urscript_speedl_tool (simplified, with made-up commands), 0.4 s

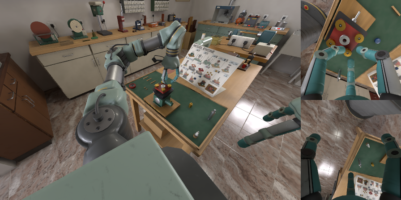R 308 246 100, 0 100 0, -52 0 85, 142, tips 0 -82 147, 71 41 147, -71 41 147. L 106 341 512, 0 100 0, -28 0 96, 30, tips 0 23 147, 20 -12 146, -20 -11 147. Base. Head 59 45. Camera 538, 0 70 71, 100 0 0

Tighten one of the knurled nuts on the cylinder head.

right: speedl(in_tool([0.000, 0.000, 0.000, 0.00, 0.00, 0.00]), a=5)
right: rq_move(0)
right: set_thumb([0.000, 0.000, 0.000])
right: set_index([0.000, 0.000, 0.000])
right: set_middle([0.000, 0.000, 0.000])
left: speedl(in_tool([-0.004, -0.015, 0.008, 0.00, 0.00, -1.48]), a=5)
left: rq_move(200)
left: set_thumb([0.000, 0.000, 0.000])
left: set_index([0.000, 0.000, 0.000])
left: set_middle([0.000, 0.000, 0.000])
set_base([0.000, 0.000, 0.000])
set_head([0.00, 0.00])
